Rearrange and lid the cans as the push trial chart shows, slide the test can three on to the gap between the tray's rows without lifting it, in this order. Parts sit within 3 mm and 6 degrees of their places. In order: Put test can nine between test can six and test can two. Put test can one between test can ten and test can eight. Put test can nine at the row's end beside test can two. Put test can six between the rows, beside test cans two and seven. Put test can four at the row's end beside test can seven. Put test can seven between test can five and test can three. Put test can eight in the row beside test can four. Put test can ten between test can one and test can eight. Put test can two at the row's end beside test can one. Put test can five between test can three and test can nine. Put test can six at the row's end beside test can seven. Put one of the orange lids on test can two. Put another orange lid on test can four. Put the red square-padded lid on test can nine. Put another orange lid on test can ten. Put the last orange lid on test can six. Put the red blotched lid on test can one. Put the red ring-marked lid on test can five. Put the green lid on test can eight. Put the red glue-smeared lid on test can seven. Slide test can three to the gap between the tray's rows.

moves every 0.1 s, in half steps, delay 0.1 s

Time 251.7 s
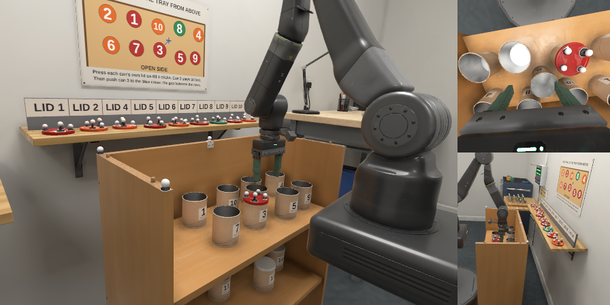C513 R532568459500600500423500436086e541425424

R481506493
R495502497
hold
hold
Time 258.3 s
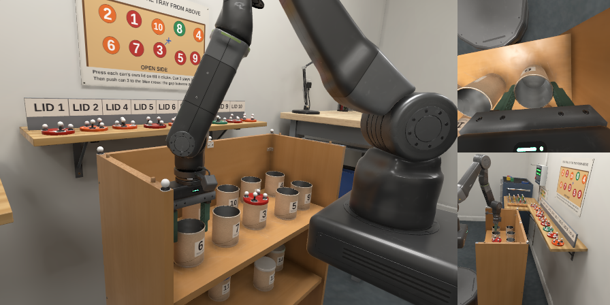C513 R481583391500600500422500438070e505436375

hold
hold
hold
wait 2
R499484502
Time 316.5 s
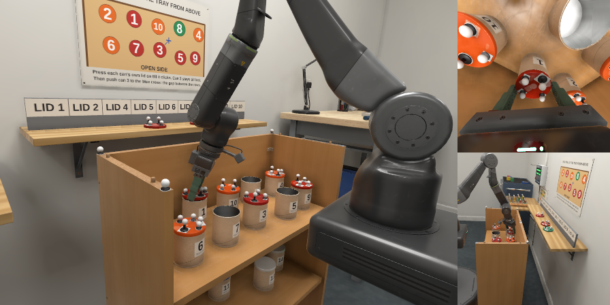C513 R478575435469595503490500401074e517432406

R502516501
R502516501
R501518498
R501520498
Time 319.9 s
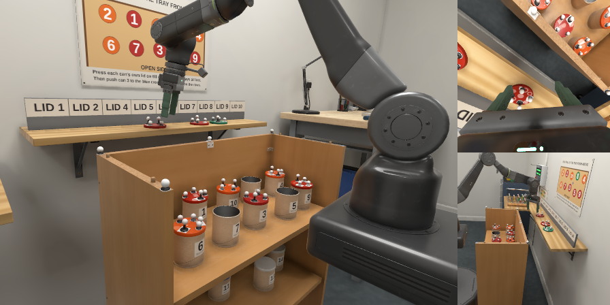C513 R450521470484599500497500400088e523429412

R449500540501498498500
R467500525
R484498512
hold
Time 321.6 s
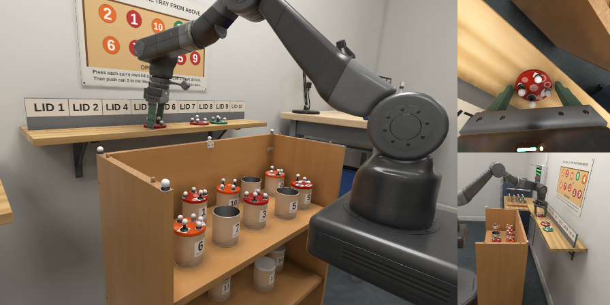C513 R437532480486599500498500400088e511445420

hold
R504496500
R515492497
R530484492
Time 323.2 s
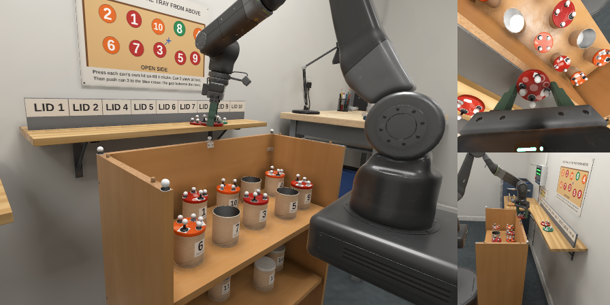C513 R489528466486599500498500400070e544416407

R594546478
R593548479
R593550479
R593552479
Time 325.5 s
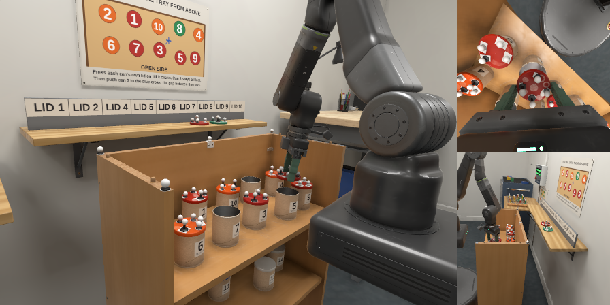C513 R550565454486599500498500400070e557418423

R501512498
R503526499500500500490
R502536501
R502538501
R500532500
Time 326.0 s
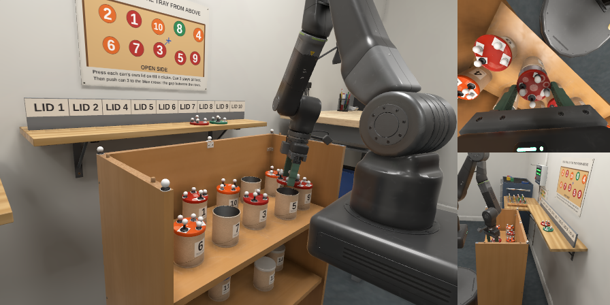C513 R551569454486599500498500400070e555422428

R501524498
R501518498502500501490
R501514498502500501490
R500514500
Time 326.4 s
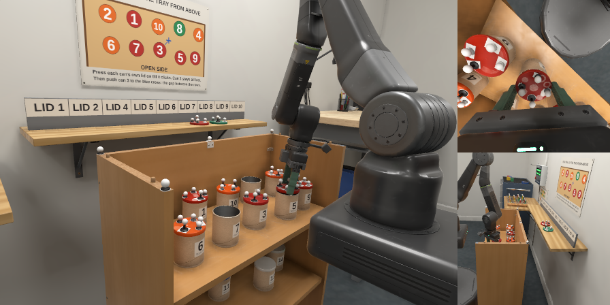C513 R551575454486599500498500400073e552426434

R501516498
R501516498
R501518498
R501520498
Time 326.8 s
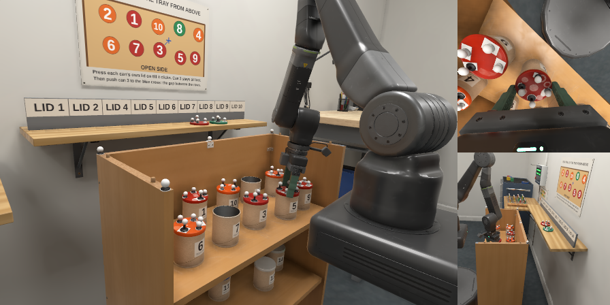C513 R551577454486599501498500400075e552428436

hold
hold
R501508498
R501500498499500497512
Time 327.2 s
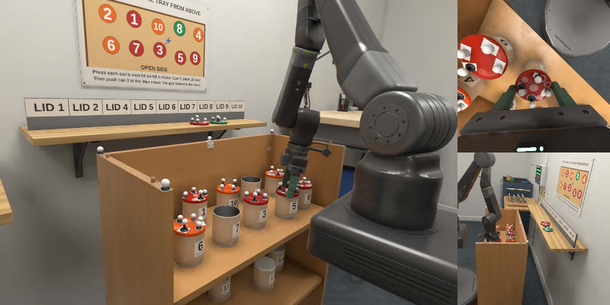C513 R551578454485599501498500400076e552428436

R501498498
hold
hold
hold
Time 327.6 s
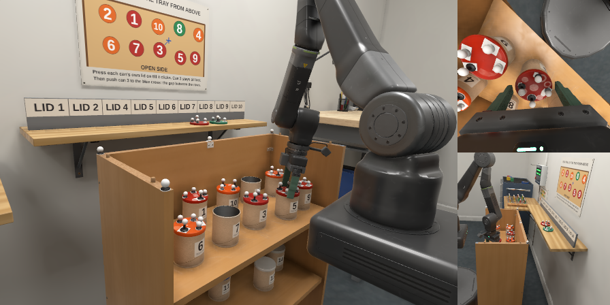C513 R551578454486599500498500400088e551428436

hold
R498496499
R498482499
R498464499
R494438499
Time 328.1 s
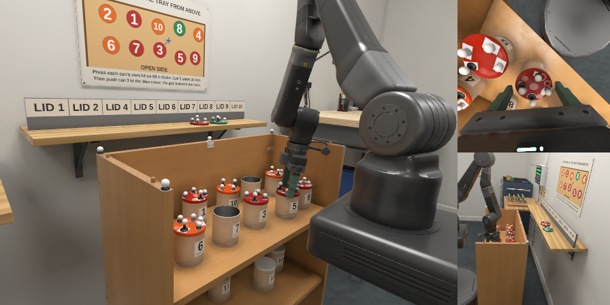C513 R551576454487599500498500400088e552427434

R483416502
R466404506
R449406512499502502500
R431418523499504502500
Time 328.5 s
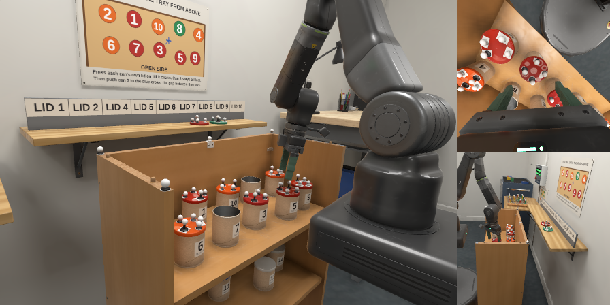C513 R547560455487599500498500400088e557416419

R423430534502504501500
R424438548502504501500
R427442562499506502500
R435444573499506502500
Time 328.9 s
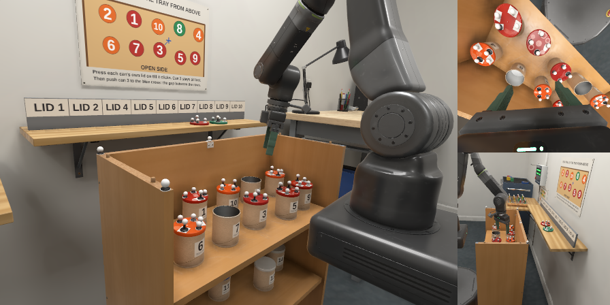C513 R532544462486599501495501400088e558412409

R441446579501506503500
R443448583501506503500
R446450586501506503500
R448454590501506503500
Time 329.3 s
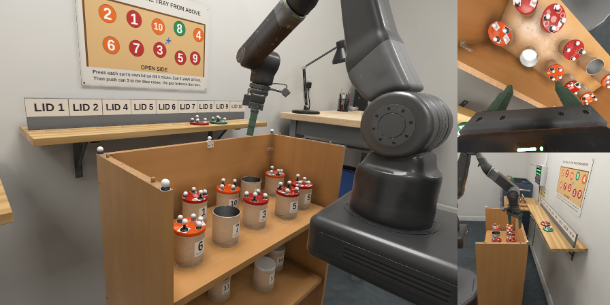C513 R518533479485599502490500400088e555414413

R450456591501506503500
R449462593501506503500
R446468594502506501500
R446476594502506501500
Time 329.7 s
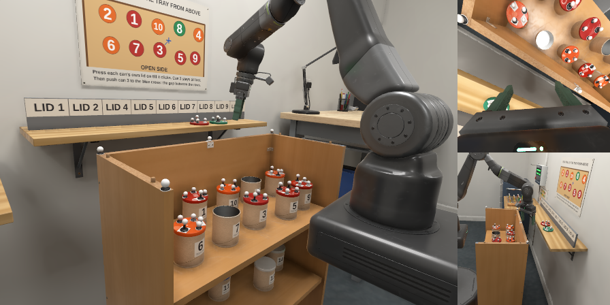C513 R507523498484599502486500401088e549420423

R448482595501508503500
R452492592
R457500583502504501500
R464504562502502501500
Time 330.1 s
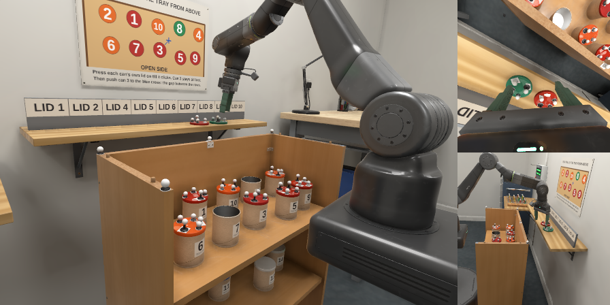C513 R496520519483599503481500402088e541433436

R477502540
R489500519
hold
hold
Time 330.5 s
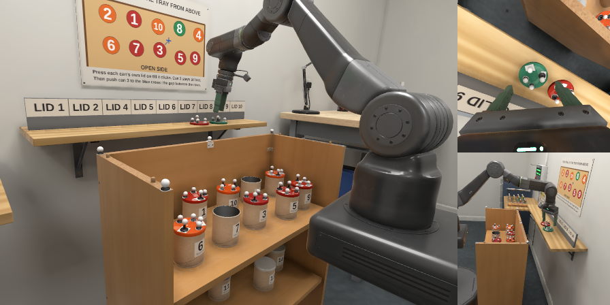C513 R490521529483598503480500402088e537442444

hold
hold
R499516497
R499534497
R499544497
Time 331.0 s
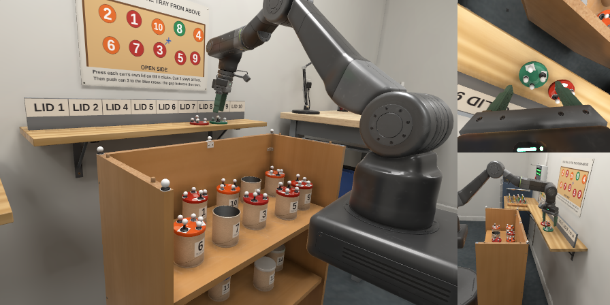C513 R490522529483598504480500402088e537442444

R499542497
R499532497
R501522498
hold
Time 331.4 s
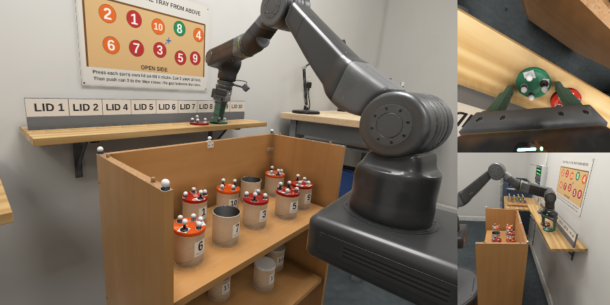C513 R490531529483598503480500402088e536445445

R502502497
hold
R501498498500500500479
hold
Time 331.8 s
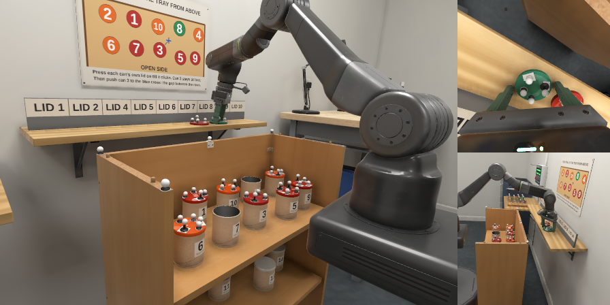C513 R490532529483598504480500402088e535445445

hold
hold
hold
hold
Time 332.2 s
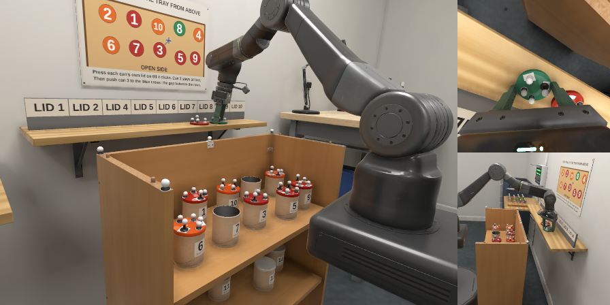C513 R490532529483598503480500402072e535445446

R505494491
R511488481
R521480468500500500496
R532472452
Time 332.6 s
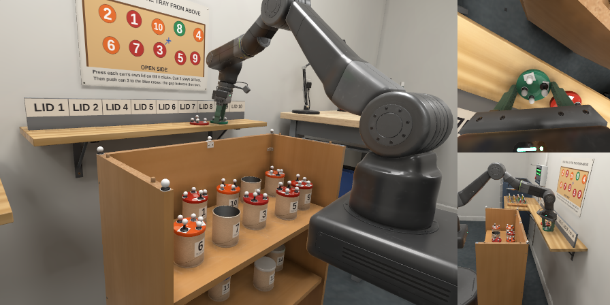C513 R491531527483598503480500402071e536443444

R546472436
R556480424
R560490417
R562496413
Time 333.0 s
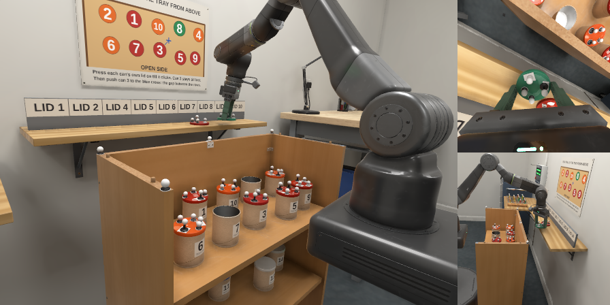C513 R500527515482598504480500402070e543431434

R563502414
R562508416
R559518418
R555530421
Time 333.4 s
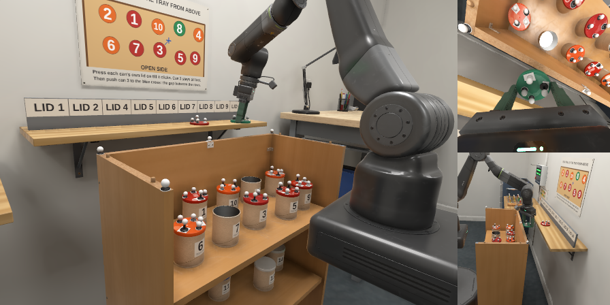C513 R513527497482598504480500402070e552419422

R547546430
R536562445
R523580460
R511594474
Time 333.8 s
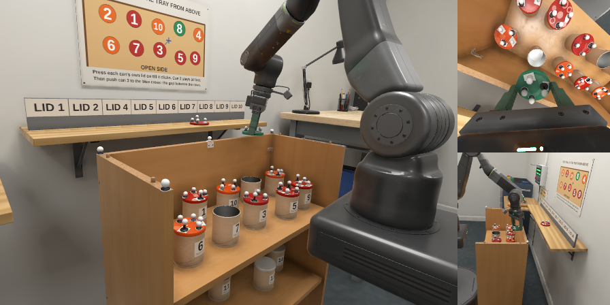C513 R523537483483598503480500402070e556416417

R502596485
R494588494
R493572500
R495550501
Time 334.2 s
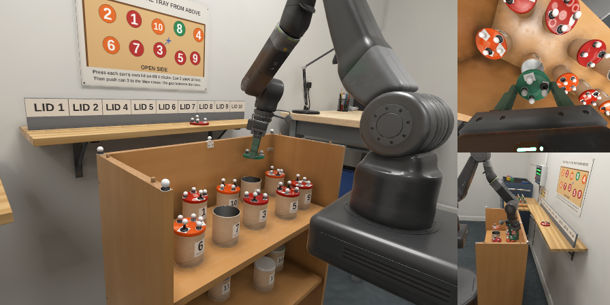C513 R524557479483598503480500402070e549423426

R496526500
R498510499
hold
hold
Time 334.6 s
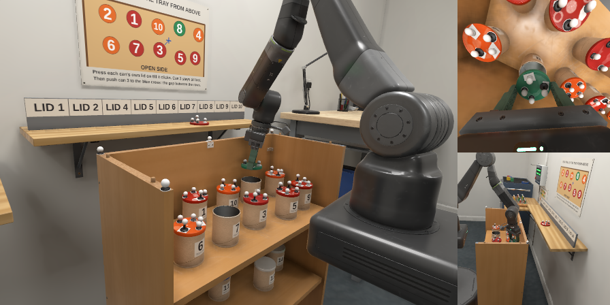C513 R523564480483598503480500402070e545427431

hold
R500512500
R502526501500500500490
R503536499
R503536499
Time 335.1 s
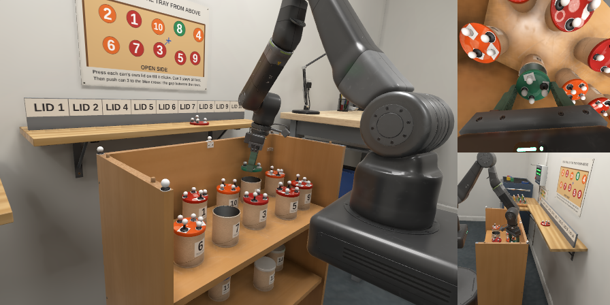C513 R523567480483598503480500402070e544429433

R502532497
R501524498
R501518498
R500514500
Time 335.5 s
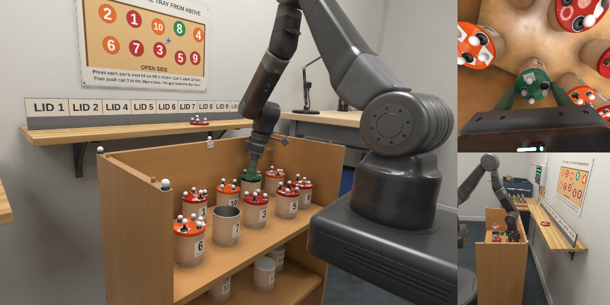C513 R523574480483598503480500402072e542433437

R501514498
R501516498
R501518498
R501520498
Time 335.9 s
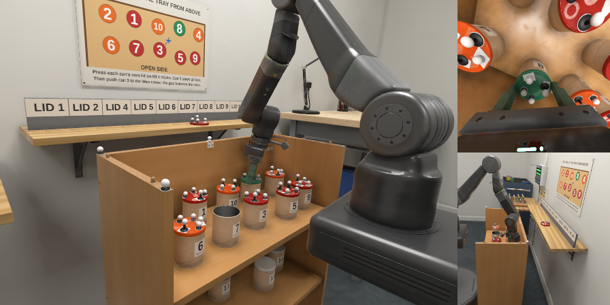C513 R523577480483598503480500402074e541435439

hold
hold
R501508498
R501500498500500500513
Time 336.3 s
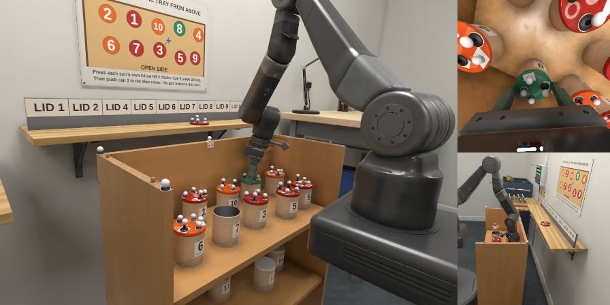C513 R523577480482598503480500402075e540436439

hold
R501500498
hold
hold
